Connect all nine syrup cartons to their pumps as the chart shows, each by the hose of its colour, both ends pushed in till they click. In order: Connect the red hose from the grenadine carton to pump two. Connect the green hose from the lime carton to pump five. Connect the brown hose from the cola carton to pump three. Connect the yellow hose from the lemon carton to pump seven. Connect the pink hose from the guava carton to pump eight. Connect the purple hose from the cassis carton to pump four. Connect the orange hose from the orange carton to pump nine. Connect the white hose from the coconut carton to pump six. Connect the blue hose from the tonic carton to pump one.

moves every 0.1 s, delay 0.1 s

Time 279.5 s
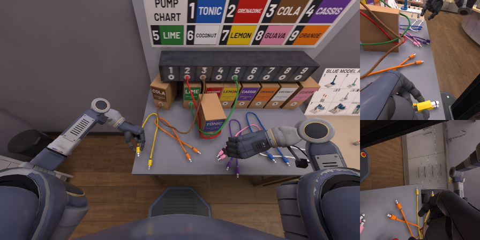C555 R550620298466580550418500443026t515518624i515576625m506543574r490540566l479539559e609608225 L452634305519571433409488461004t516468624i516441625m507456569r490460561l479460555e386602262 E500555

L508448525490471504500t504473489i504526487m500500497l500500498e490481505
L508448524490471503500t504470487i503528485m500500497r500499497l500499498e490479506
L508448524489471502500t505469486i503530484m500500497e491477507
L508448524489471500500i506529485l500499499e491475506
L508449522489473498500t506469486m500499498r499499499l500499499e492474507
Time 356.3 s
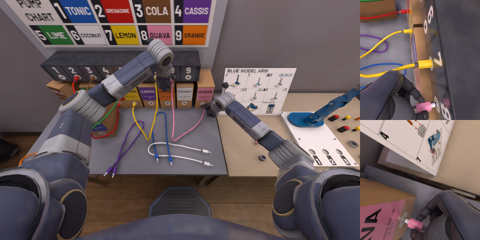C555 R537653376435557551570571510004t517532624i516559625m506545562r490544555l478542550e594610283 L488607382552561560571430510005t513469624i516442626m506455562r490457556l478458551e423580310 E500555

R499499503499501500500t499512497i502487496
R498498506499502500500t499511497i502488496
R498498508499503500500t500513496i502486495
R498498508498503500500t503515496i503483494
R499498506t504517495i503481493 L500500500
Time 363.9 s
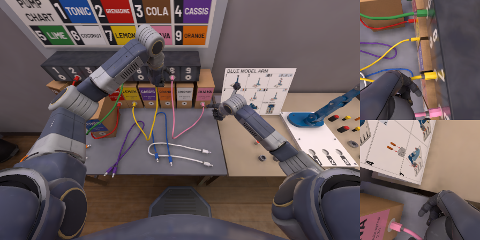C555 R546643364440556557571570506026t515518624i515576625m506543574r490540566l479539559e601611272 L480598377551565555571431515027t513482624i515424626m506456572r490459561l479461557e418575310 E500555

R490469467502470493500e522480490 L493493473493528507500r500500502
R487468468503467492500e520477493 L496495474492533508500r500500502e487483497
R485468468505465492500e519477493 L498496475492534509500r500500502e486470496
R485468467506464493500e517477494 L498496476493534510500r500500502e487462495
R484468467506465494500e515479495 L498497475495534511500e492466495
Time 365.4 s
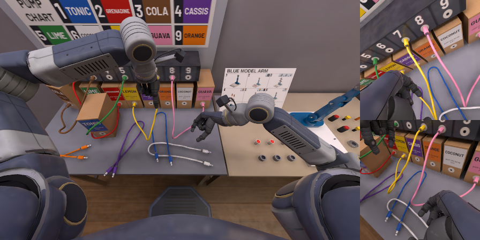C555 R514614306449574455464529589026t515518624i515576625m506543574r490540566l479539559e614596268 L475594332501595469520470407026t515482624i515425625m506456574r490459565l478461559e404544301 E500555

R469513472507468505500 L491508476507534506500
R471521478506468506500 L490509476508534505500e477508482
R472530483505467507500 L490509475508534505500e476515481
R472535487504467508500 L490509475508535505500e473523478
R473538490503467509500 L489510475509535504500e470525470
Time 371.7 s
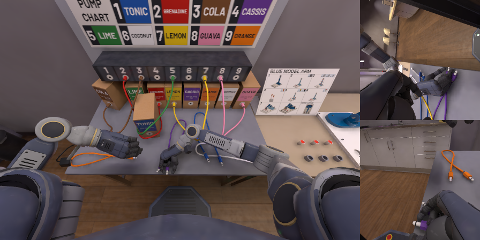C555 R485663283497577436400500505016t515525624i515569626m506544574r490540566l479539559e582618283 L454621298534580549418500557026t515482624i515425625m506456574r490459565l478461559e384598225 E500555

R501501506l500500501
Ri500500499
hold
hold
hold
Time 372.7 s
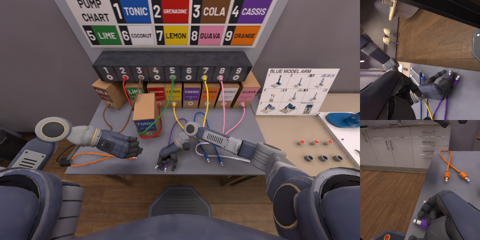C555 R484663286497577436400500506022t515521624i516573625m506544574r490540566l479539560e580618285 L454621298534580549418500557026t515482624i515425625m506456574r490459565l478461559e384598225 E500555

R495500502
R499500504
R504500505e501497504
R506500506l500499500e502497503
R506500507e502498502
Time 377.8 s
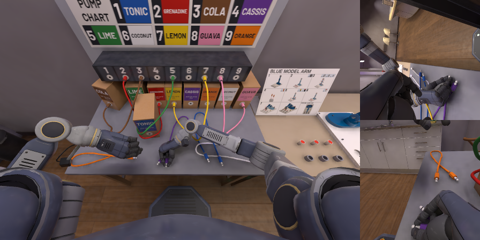C555 R482662291492577436401500513000t515536625i516553626m506545563r490543556l478541551e581617286 L454621298534580549418500557026t515482624i515425625m506456574r490459565l478461559e384598225 E500555

R515492499500495500500t502516495i503484494
R518497499500494500500t501511497i502490497m500500499
R516502499500495500500t501509497i502491497e506497500
R513506499500496500500m501500500e504498500
R509508499m500500501r500500501e502500498
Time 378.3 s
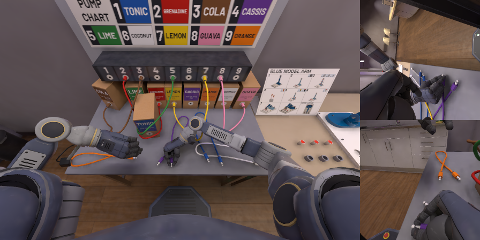C555 R489660291496577436400500506000t515536625i517554626m506545562r490543556l478541551e583616286 L454621298534580549418500557026t515482624i515425625m506456574r490459565l478461559e384598225 E500555

R506507499e501501497
R503504499e501501499
hold
Rt501511497i501489496
Rt501513496i501487495r500500499
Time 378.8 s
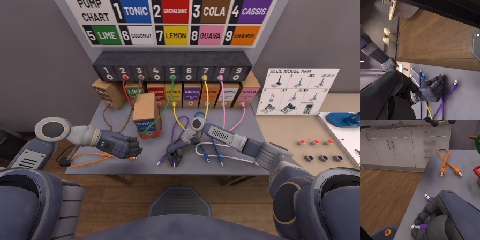C555 R492663291497577436400500504000t515536624i517553626m506545563r490543557l478541551e584616285 L454621298534580549418500557026t515482624i515425625m506456574r490459565l478461559e384598225 E500555

hold
Rt501506498i501496498m500500502r500499502l500499501
Rt501493500i500510500m500500505r500499504l501498506
Rt501486500i499518500m500500507r500498505l501498507
Rt500484500i498519499m500499504l500499506
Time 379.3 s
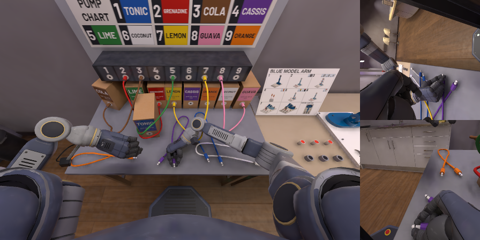C555 R492663291498577436400500504000t515535624i517556626m506545566r490542558l479540553e584616285 L454621298534580549418500557026t515482624i515425625m506456574r490459565l478461559e384598226 E500555

Rm500500502r500500502l500500504
Rt499493500i499504500m500500502r500500502l500500503
Rt499496500r500500502l500500503
Rm500500502r500500502
Ri500499500m500500502r500500502
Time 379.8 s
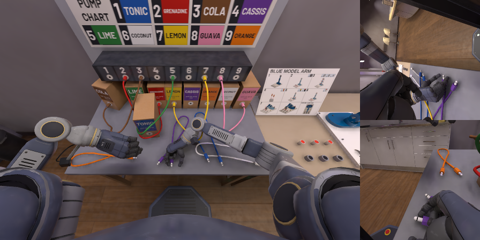C555 R492663291498577436400500504025t515519624i515574625m506544571r490541563l479539560e584616285 L454621298534580549418500557026t515482624i515425625m506456574r490459565l478461559e384598225 E500555

Rt500502500i501497500m500499502r500499502l500500499
Rt500510499i501491499m500499500r500499500l501500498
Rt500511498i501490498m500500497r500500497l501500497
Rt499500500i500502500m500500501r500500501l500500499
Rt500495501i499507501
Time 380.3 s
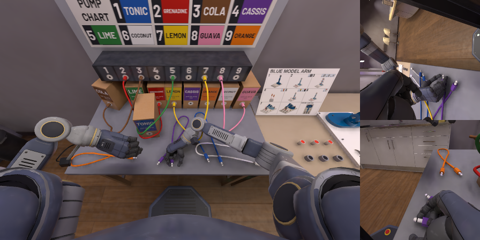C555 R492663291498577436400500504014t515526623i516566625m506543572r490540564l479539559e584616285 L454621298534580549418500557026t515482624i515425625m506456574r490459565l478461559e384598225 E500555

R501500500
R501500501i499502500
R501500506l500501501
R501500510t499498500
R500499512
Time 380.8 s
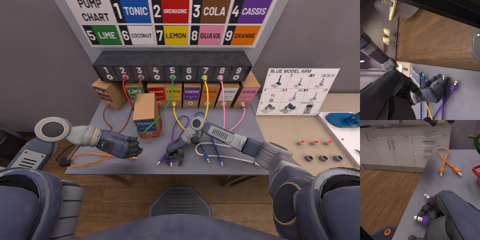C555 R492663293498577436400500504021t516521624i515573625m506543574r490540566l479539559e584615286 L454621298534580549418500557026t515482624i515425625m506456574r490459565l478461559e384598226 E500555

R500499510l501500500
Rt500501500
Rt500501500
hold
hold
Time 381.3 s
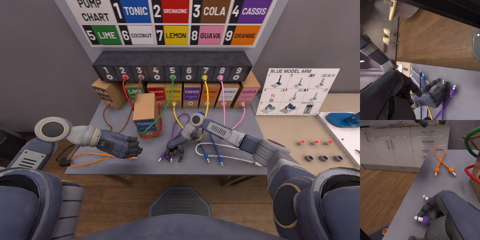C555 R492663297498577436400500504022t515521624i515573625m506543574r490540566l479539560e582615288 L454621298534580549418500557026t515482624i515425625m506456574r490459565l478461559e384598225 E500555

hold
R500494500t500498500i500503500
R500487500l500499500
R500483501t500498500i500502500
R500483503
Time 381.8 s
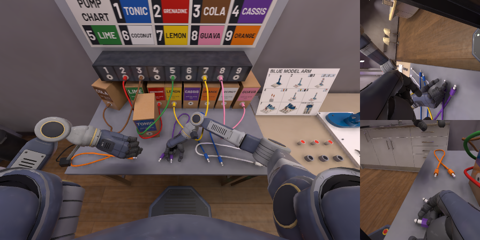C555 R492660297498577436400500504024t515520624i515575625m506543574r490540566l479539560e583614288 L454621298534580549418500557026t515482624i515425625m506456574r490459565l478461559e384598225 E500555

R502485513e500490510
R504488521e497488513
R505490523500501500500e496490512
R504492520e496492510
R502495511
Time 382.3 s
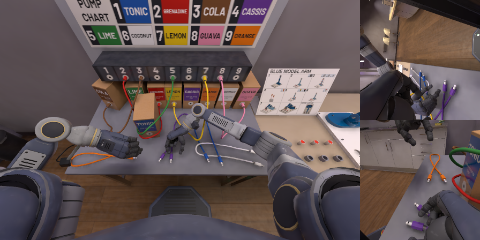C555 R493653305497577436400500504025t515519624i515575625m506543574r490540567l479539560e582609293 L454621298534580549418500557026t515482624i515425625m506456574r490459565l478461559e384598225 E500555

hold
R501500499
hold
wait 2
R496505495t500505500i500495500
R491510490500499500500
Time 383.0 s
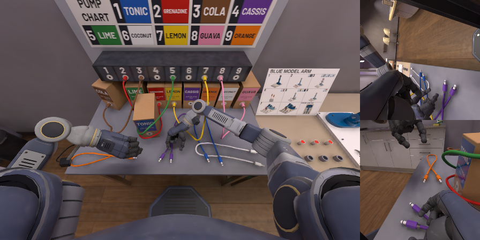C555 R493652308497577436400500505025t515519624i515575625m506543574r490540567l479539560e581608294 L454621298534580549418500557026t515482624i515425625m506456574r490459565l478461559e384598225 E500555

R489515486t500505500i500495500
R489517487500499500500t500504500i500495500
R493517492500499501500t500504500i500495500
R498516496t500504500i500495500
R500511499t500504500i500495500
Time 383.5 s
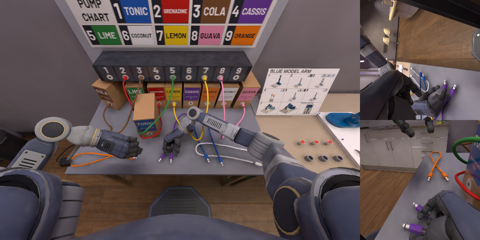C555 R488660303498576436400500503015t515526624i515568625m506543574r490540567l479539560e577612293 L454621298534580549418500557026t515482624i515425625m506456574r490459565l478461559e384598225 E500555

R501506499t500504500i500495500
Rt500504500i500495500
Rt499504500i500494500
Rt499505500i501494500
Rt499507498i501492498r500500499
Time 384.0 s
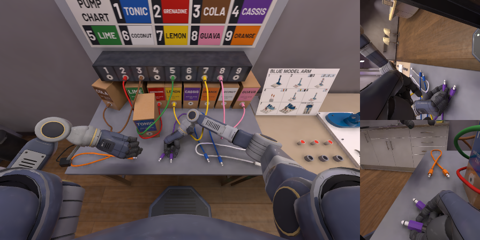C555 R488663303498577436400499503007t516530625i515561626m506543574r490540567l479539560e576613292 L454621298534580549418500557026t515482624i515425625m506456574r490459565l478461559e384598225 E500555

Rt501521493i504479492m500500498r500500497l500500498
R501500499t502533486i506468484m500500497l500500497
R500493499t503536484i506466482m500500497r500500497l501500497e502495504
R501485499500501500500m500500497r500500497l501501497
R503474498499505498500t503528489i504473487m500500497r500500497
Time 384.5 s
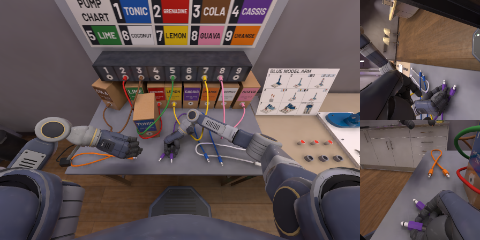C555 R488662303498577436400500503003t515532624i517558626m506543571r490540563l479539557e577612293 L454621298534580549418500557026t515482624i515425625m506456574r490459565l478461559e384598225 E500555

R506464496498511497500t502520493i502481492m500500497r500500497l500500498
R510455495496519495500t502517495i502483494m500500497r500500497l500500498e531491489
R514450492493525494500m500500497l500500498e537489484
R515449491492528494500t503520494i504481493m500500497r499501497l500501498e537488481
R514449491491529494500t503523492i504478491m500500497l500501498e533486482
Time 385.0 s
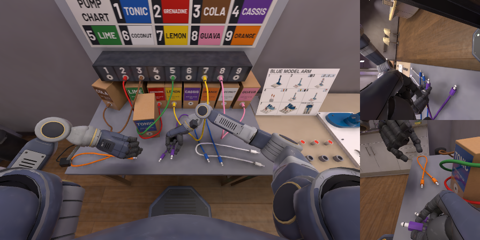C555 R492642301485573434405508530004t514532625i516559626m506544567r491540559l479539553e591608288 L454621297534580549418500557026t515482624i515425625m506456574r490459565l478461559e384598225 E500555

R514448491490528495500t503526490i503475489e530484483
R514449491489528497500t505529488i503472486m500501498r500501499l500501499e527483484
R514449490489528498500t506532486i504469484r500502499e525481485
R515448490489528499500t508534484i506466481m500501499l500501499e523479486
R515449490489527500500i506466482e521477488
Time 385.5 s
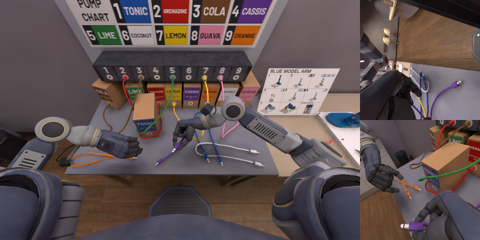C555 R498613297455564438434524572003t512533624i516558626m506544563r490541556l478541551e607599279 L454621298534580549418500557026t515482624i515425625m506456574r490459565l478461559e384598225 E500555

R514450490489526501500e518476491
R512449494488522504500r500501500e514480493
R510448499487516508500e509483496
R510447503486511511500e507487497
R510446506487508513500e504490499
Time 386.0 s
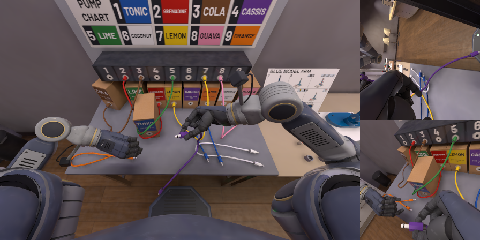C555 R504584294427549452468538587003t512533624i516558626m506545563r490543556l478542551e616587274 L454621298534580549418500557026t515482624i515425625m506456574r490459565l478461559e383598226 E500555

R509445507488507514500
R509446506489506514500
R509446506491504515500
R509446506492503515500t509534484i506467482e500492505
R508446506493503515500e501490505
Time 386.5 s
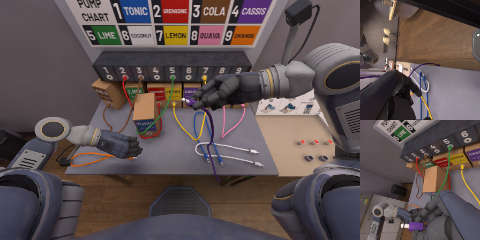C555 R509554298413519455469549582003t512533624i516558626m506545563r490543556l478542551e618582275 L454621298534580549418500557026t515482624i515425625m506456574r490459565l478461559e383598226 E500555

R508446506495503515500e499490507
R508446505497501515500e497491510
R508447505499501515500e496491511
R507450505500501514500e496490511
R506454504500500511500e496486511
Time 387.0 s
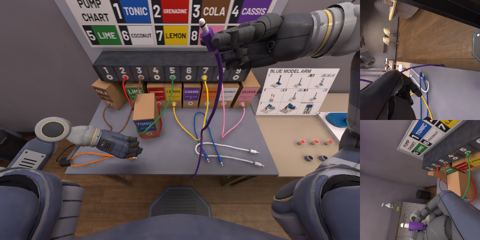C555 R513520302410489459458544579004t513533624i516559626m506545563r490543556l478542551e617574280 L454621298534580549418500557026t515482624i515425625m506456574r490459565l478461559e383598225 E500555

R503464502500500507500
R501475500
R500480498
R500483498t509531487i506469485
R500493499t508523491i503477490m500500499r500500499
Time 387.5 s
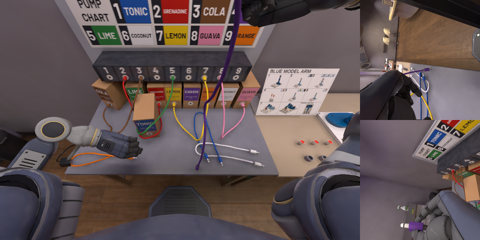C555 R515505303411481459455541579004t513533624i516559626m506545563r490543556l478542551e615567283 L454621298534580549418500557026t515482624i515425625m506456574r490459565l478461559e383598225 E500555

R501504499t507517495i502483494
R501509499i501483493
R500510499t503517495i499482493
R500506498t502518494i503483493m500500501
R500502498
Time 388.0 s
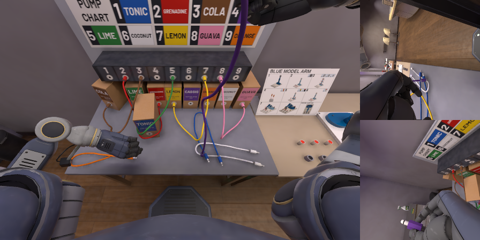C555 R515506303411481459455541579005t518532625i516559626m506545562r490543555l478542550e615568283 L454621298534580549418500557026t515482624i515425625m506456574r490459565l478461559e383598225 E500555

hold
hold
hold
Rt500517495
hold
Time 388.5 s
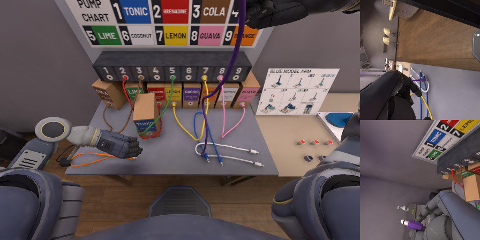C555 R515507303411481459455541579005t517532625i516559626m507545563r490543555l478542550e615569283 L454621298534580549418500557026t515482624i515425625m506456574r490459565l478461559e383598225 E500555

hold
hold
hold
hold
hold
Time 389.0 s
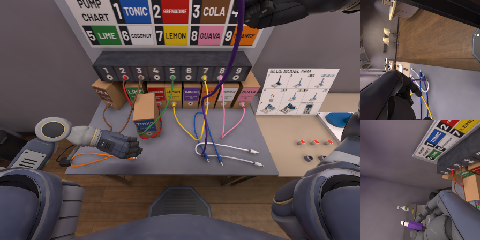C555 R515507303411481459455541579005t516532625i516559626m507545563r490543555l478542550e615569283 L454621298534580549418500557026t515482624i515425625m506456574r490459565l478461559e383598225 E500555

hold
hold
hold
hold
Rt501518494
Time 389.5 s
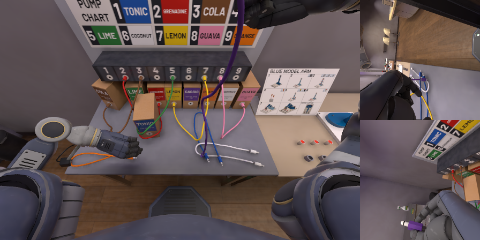C555 R515507303411481459455541579005t515532625i516559626m507545563r490543555l478542550e615569283 L454621298534580549418500557026t515482624i515425625m506456574r490459565l478461559e383598225 E500555

hold
hold
hold
hold
hold
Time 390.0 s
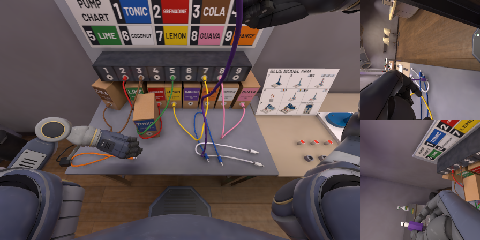C555 R515507303411481459455541579005t514532625i516559626m507545563r490543555l478542550e615569283 L454621298534580549418500557026t515482624i515425625m506456574r490459565l478461559e383598225 E500555

hold
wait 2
L508504499501502499500
L517509498502505497500
L528515498504509495500
L538521498506513494500
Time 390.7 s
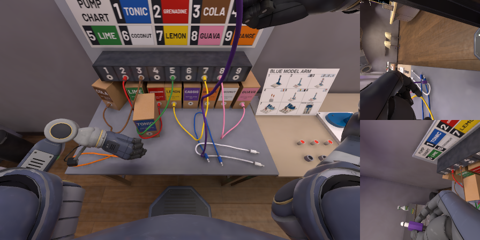C555 R515507303411481459455541579005t514532625i516559626m507545563r490543555l478542550e615569283 L459624297539578549421501561026t515482624i515425625m506456574r490459565l478461559e384600227 E500555

L544525498507515493500e511522522
L546526498507515493500e513521525
L546525498506515493500e516522526
L546525498506514493500e520522526
L546526498507514493500e522522526
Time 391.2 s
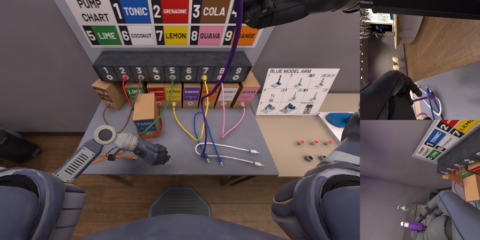C555 R515507303411481459455541579005t514532625i516559626m507545563r490543555l478542550e615568283 L485637297562566543441502581026t515482624i515425625m506456574r490459565l478461559e392613239 E500555

L544525499506513493500
L540522500504510495500
L535519502503506497500
L530516503
L526513504
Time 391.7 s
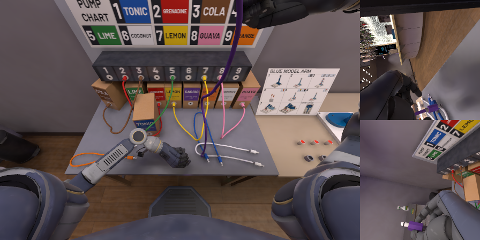C555 R515507303411481459455541579005t514532625i516559626m507545563r490543555l478542550e615568283 L509650298575556536457499590026t515482624i515425625m506456574r490459565l478461559e407625253 E500555

L519510503500500500500
L512506502
L505503500
hold
hold
